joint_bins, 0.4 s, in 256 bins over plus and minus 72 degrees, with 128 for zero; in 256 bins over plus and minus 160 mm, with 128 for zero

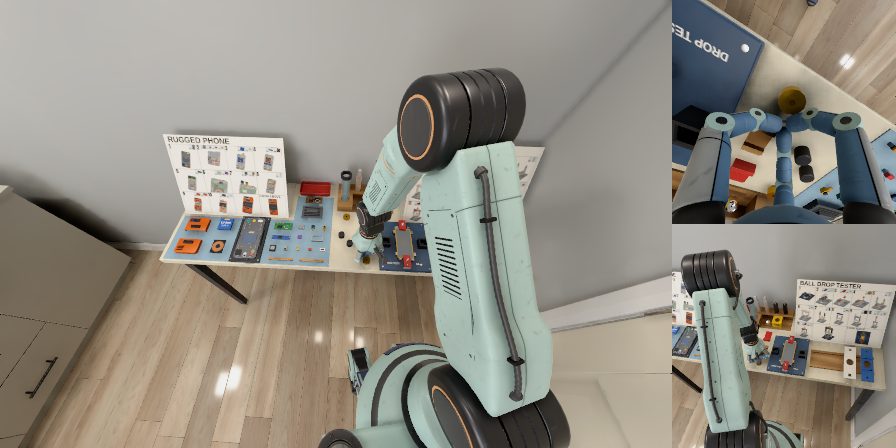R joints -9 38 121 -7 13 -65, 384 61 11, 1 -1 -100, 16 99 -1, 6, tips 0 -11 132, 10 5 132, -9 5 132. Torso joints 286. Base. Camera 42 202 744, 54 -6 -84, -11 -99 0

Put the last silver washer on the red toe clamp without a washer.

146 113 141 138 129 100 0 128 128 128 128 128 128 128 128 128 128 128 128 128
